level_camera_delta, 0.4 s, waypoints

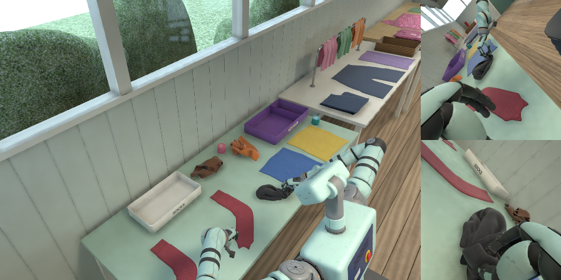R 356 1235 1177, -24 97 6, -93 -25 26, 4, tips 14 34 102, 18 50 104, 3 51 105. L 35 1130 790, 5 99 9, -52 10 -85, 48, tips 13 -9 105, 18 -70 105, 4 -69 105. Base. Camera 1267, -3 59 80, 100 5 0

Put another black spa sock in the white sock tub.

R486457507502502508496t501509497i499491497m500497499 L500500500500500500501t500500500i500500500m500500500 B500500500
